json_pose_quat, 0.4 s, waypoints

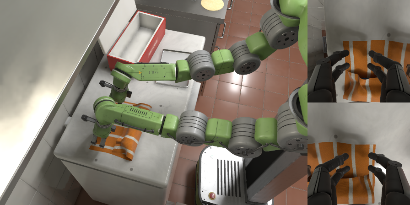R 693 -63 54, 22 -4 -97, -17 -99 0, 47, tips 18 -32 146, 18 31 146, -18 32 147, -18 -32 146. L 724 107 54, 22 -4 -97, -18 -98 0, 47, tips 18 31 147, 18 -31 147, -18 -32 147, -18 31 147. Base. Camera 433 590 1108, 7 -54 -84, -99 -12 -1
{"right": {"position": [0.693, -0.063, 0.054], "rotation": [0.011, 0.990, -0.083, 0.111], "gripper": 0.047, "thumb": [0.018, -0.032, 0.146], "index": [0.018, 0.031, 0.146], "middle": [-0.018, 0.032, 0.147], "ring": [-0.018, -0.032, 0.146]}, "left": {"position": [0.724, 0.107, 0.054], "rotation": [0.009, 0.989, -0.089, 0.114], "gripper": 0.047, "thumb": [0.018, 0.031, 0.147], "index": [0.018, -0.031, 0.147], "middle": [-0.018, -0.032, 0.147], "ring": [-0.018, 0.031, 0.147]}, "base": [0.000, 0.000, 0.000]}

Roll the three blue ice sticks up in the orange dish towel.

{"right": {"position": [0.745, -0.084, 0.049], "rotation": [0.014, 0.983, -0.077, 0.169], "index": [0.018, 0.032, 0.146]}, "left": {"position": [0.781, 0.111, 0.049], "rotation": [0.012, 0.981, -0.080, 0.174], "thumb": [0.018, 0.032, 0.147]}}
